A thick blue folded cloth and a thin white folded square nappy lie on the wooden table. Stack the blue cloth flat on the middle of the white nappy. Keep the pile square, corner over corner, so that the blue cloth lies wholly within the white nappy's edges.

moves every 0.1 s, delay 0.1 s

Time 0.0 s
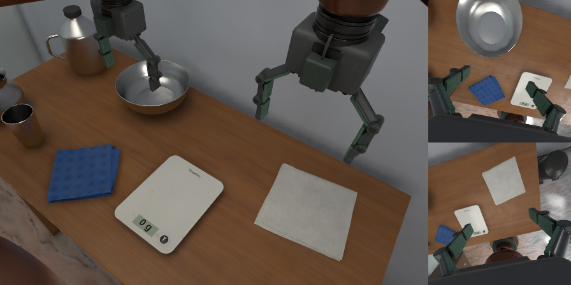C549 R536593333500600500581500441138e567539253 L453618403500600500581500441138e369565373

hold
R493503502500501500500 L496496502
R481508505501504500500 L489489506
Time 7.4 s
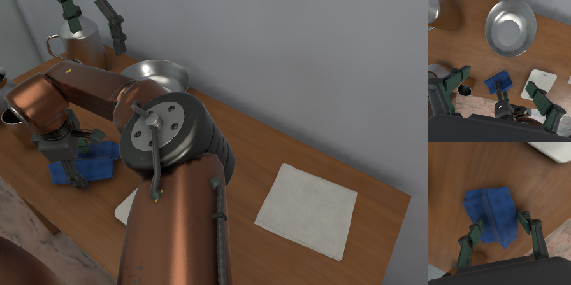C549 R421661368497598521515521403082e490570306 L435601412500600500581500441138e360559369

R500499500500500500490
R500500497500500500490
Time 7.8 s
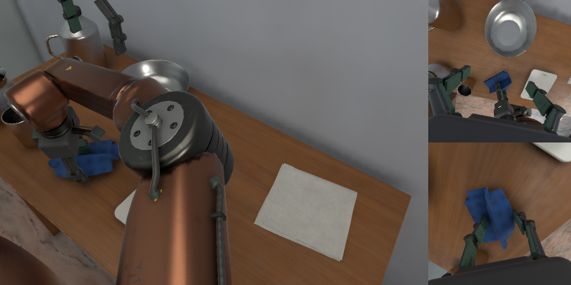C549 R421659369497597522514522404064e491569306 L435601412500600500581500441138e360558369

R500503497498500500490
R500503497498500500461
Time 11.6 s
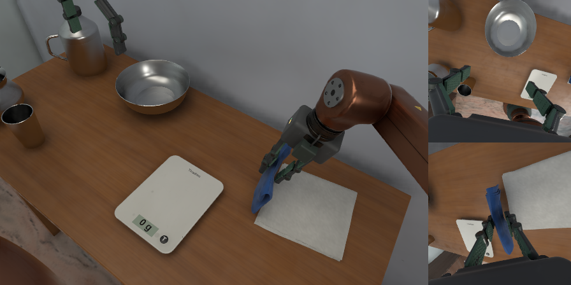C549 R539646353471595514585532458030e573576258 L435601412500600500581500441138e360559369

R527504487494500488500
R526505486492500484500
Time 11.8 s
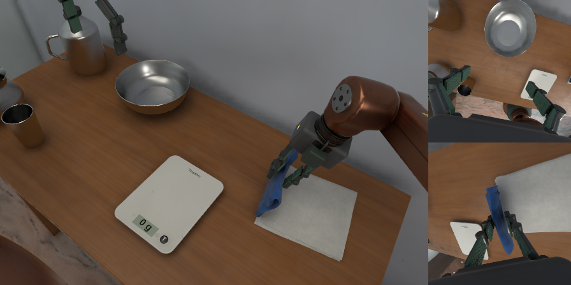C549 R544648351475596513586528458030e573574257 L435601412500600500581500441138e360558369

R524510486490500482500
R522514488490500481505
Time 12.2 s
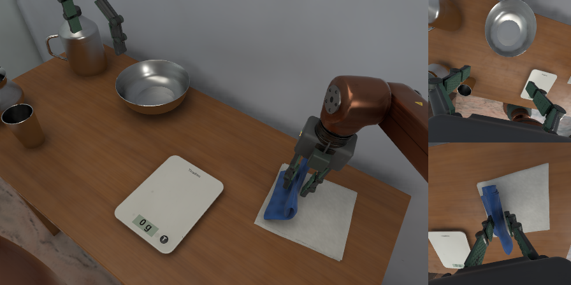C549 R552651347496600503590505456031e570570262 L435601412500600500581500441138e360558369

R511511494493500487500
R509512495495500491510
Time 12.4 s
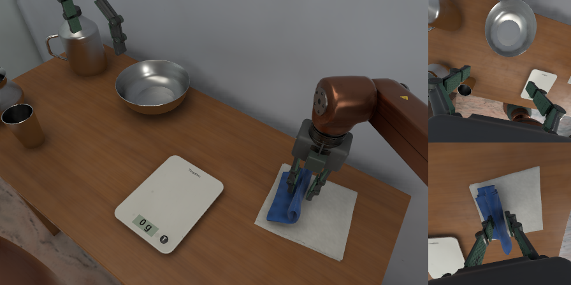C549 R553652346503600499590497456031e568569264 L435601412500600500581500441138e360558369

R508512495497500494504
hold
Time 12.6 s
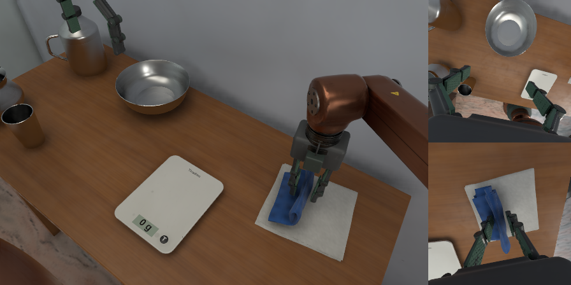C549 R556655345508600496589491456040e568569265 L435601412500600500581500441138e360559369

R502498498500500499500
R506499496501500501513
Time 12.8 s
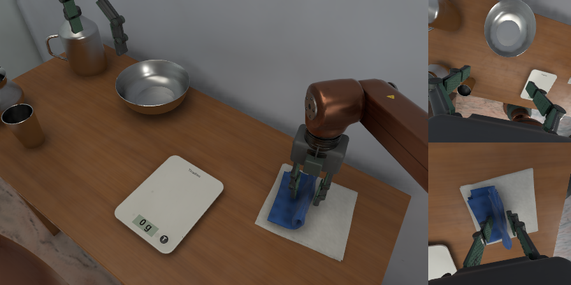C549 R556655345509600496589490456036e568569265 L435601412500600500581500441138e360559369

R511500495
R512501493501500502528
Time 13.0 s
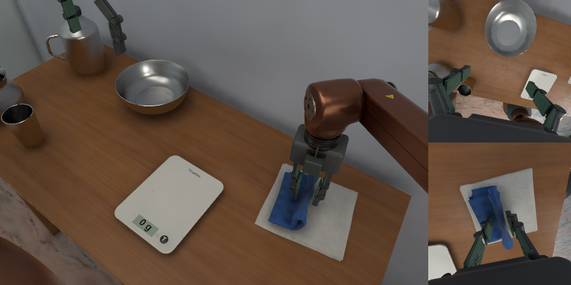C549 R557655345508600496589491456038e569569264 L435601412500600500581500441138e360559369

R512503492502500503500
R513505492502500505531
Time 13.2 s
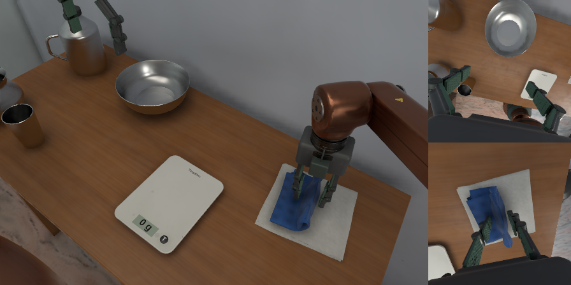C549 R559655344507600497590492456052e570570262 L435601412500600500581500441138e360558369

R514506492503500505500
R514507492503500505529
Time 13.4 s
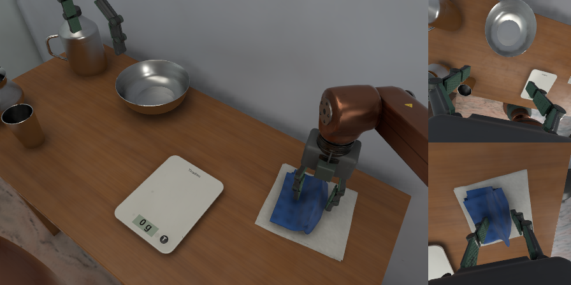C549 R561656342504600498590496456070e572571259 L435601412500600500581500441138e360558369

R513508492503500505500
R512509493503500505536
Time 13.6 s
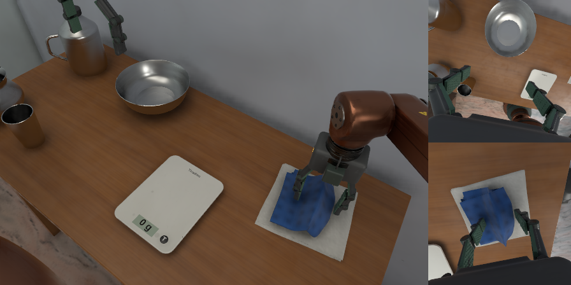C549 R563657341501600500590499456088e573572256 L435601412500600500581500441138e360558369

R512510493503500505500
R511510494502500504500
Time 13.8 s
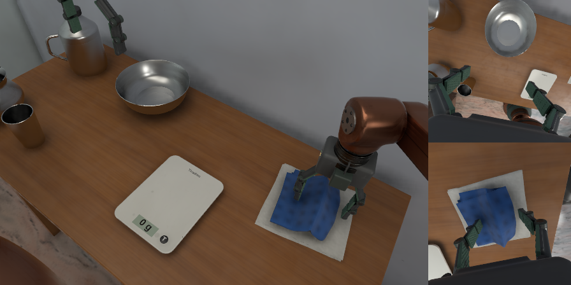C549 R565658340498600502590503456106e575574254 L435601412500600500581500441138e360559369

R508507496501500503500
hold
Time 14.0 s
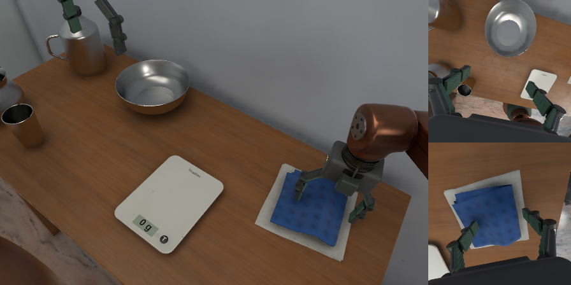C549 R567660339495600503590506456120e575575253 L435601412500600500581500441138e360559369

hold
hold
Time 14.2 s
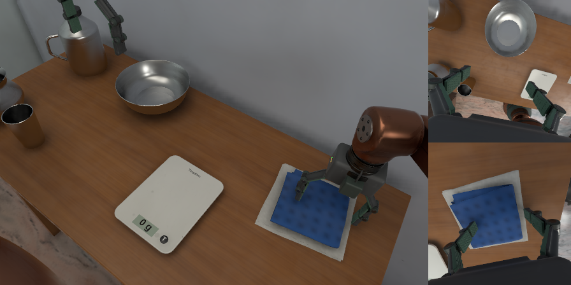C549 R568660339493600503590507456120e576576252 L435601412500600500581500441138e360558369

hold
R501494499500501499503
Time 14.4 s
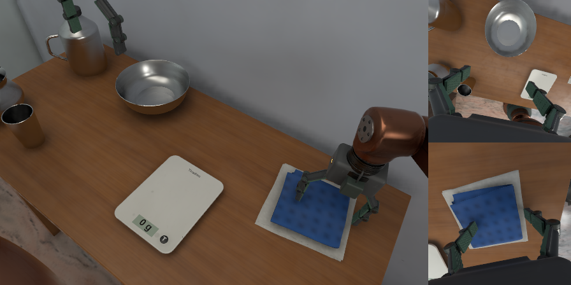C549 R568660339493600503590507456120e576576252 L435601412500600500581500441138e360558369

R501485499
R501466499499500498500
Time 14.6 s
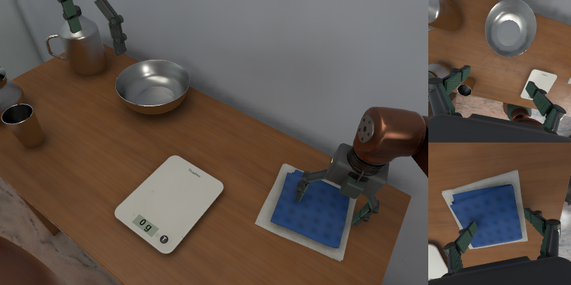C549 R568659339494600503589507456123e576575252 L435601412500600500581500441138e360559369

R500450500498500496500
R499441500497500495500
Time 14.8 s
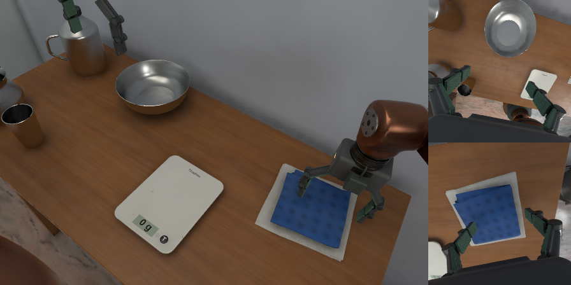C549 R568651339496600503590505456123e576571251 L435601412500600500581500441138e360559369

R499442500497500495500
R499452500e495472503
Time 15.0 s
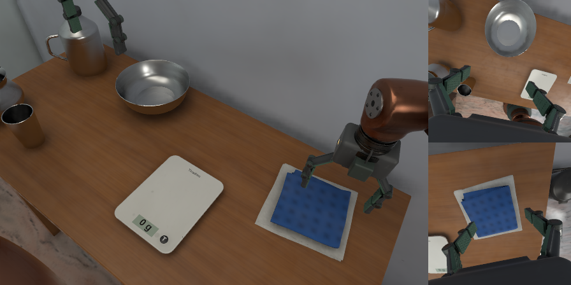C549 R568641339499600501590502456123e575565252 L435601412500600500581500441138e360558369

R500464500
R500480500
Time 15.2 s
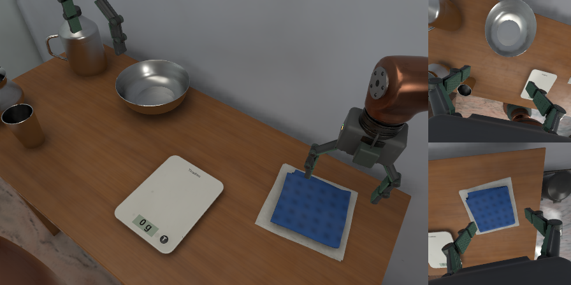C549 R568634339500600501590500456123e574561252 L435601412500600500581500441138e360559369

R500491500
hold
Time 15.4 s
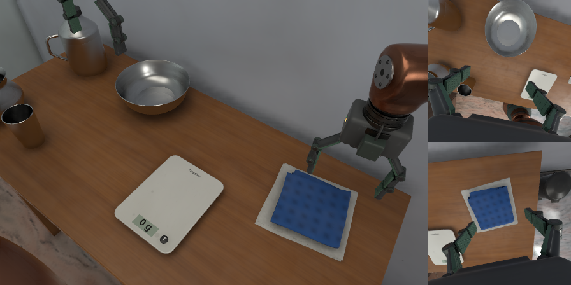C549 R568632339500600500590500456123e574560252 L435601412500600500581500441138e360559369

hold
hold
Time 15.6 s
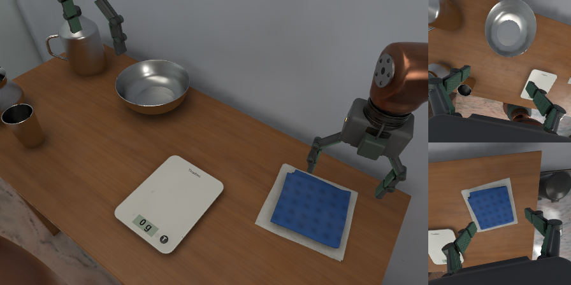C549 R568632339500600500590500456123e574560252 L435601412500600500581500441138e360559369

hold
hold
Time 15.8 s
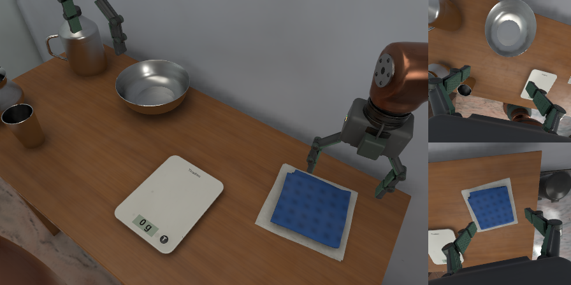C549 R568632339500600500590500456123e574560252 L435601412500600500581500441138e360559369

hold
hold
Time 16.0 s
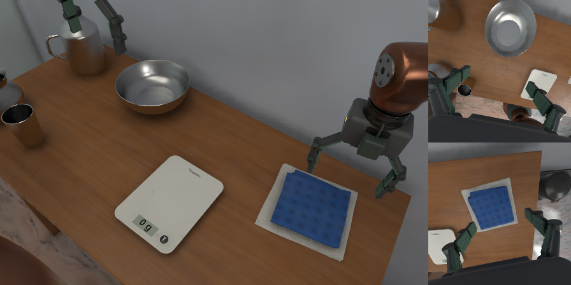C549 R568632339500600500590500456123e574560252 L435601412500600500581500441138e360559369

hold
hold
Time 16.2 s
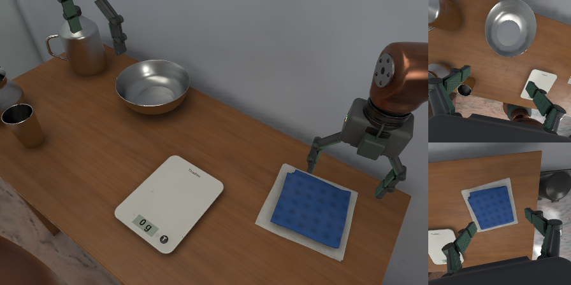C549 R568632339500600500590500456123e574560252 L435601412500600500581500441138e360559369

done
